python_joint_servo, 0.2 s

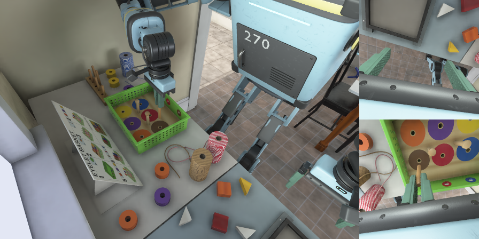R joints 94 46 -82 122 72 -91 80, 410 -179 840, 1 1 -100, -10 -99 -1, 9. L joints 54 68 -34 132 73 -100 52, 358 332 867, 0 0 -100, 0 -100 0, 110. Torso joints 411. Base. Camera 726 223 1327, -48 -46 -75, -73 68 6
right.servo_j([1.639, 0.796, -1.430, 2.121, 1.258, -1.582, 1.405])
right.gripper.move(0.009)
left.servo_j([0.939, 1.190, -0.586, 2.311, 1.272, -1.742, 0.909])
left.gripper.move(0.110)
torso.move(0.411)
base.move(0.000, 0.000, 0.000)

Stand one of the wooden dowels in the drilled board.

right.servo_j([1.618, 0.793, -1.441, 2.108, 1.232, -1.565, 1.397])
right.gripper.move(0.000)
